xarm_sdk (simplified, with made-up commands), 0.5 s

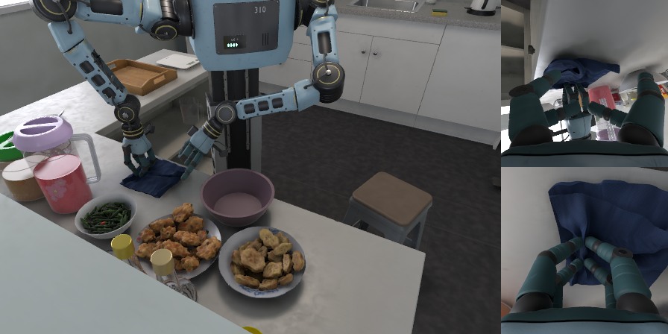R 184 -380 17, 0 0 -100, 62 79 0, 0, tips 18 -8 131, 19 7 132, -19 6 132, -19 -9 132. L 241 -254 57, 1 -70 -71, 96 -20 21, 103, tips 18 79 125, 19 -40 131, -19 -13 105, -19 12 106. Camera 1120 -270 678, -77 21 -60, 27 96 -1
right.set_servo_cartesian([183.8, -379.9, 17.1, 180.0, 0.3, 141.9])
right.set_gripper_position(0)
right.move_thumb(18.4, -7.5, 131.3)
right.move_index(18.6, 7.4, 132.0)
right.move_middle(-18.6, 6.4, 132.3)
right.move_ring(-18.6, -8.6, 132.0)
left.set_servo_cartesian([240.6, -254.3, 57.1, 163.9, 42.1, 67.2])
left.set_gripper_position(786)
left.move_thumb(18.5, 79.4, 124.6)
left.move_index(18.6, -40.0, 131.2)
left.move_middle(-18.6, -12.9, 105.4)
left.move_ring(-18.6, 12.3, 105.8)

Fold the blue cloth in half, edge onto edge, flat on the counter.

right.set_servo_cartesian([182.9, -380.2, 14.4, 180.0, 0.0, 141.9])
right.set_gripper_position(2)
right.move_thumb(18.4, 20.9, 113.5)
right.move_index(18.6, -32.4, 101.1)
right.move_middle(-18.6, -33.9, 99.9)
right.move_ring(-18.6, 30.4, 102.0)
left.set_servo_cartesian([222.6, -254.5, 67.6, 164.0, 42.2, 67.2])
left.set_gripper_position(787)
left.move_thumb(18.5, 79.5, 124.5)
left.move_index(18.6, -39.9, 131.6)
left.move_middle(-18.6, -13.0, 105.3)
left.move_ring(-18.6, 12.4, 105.7)
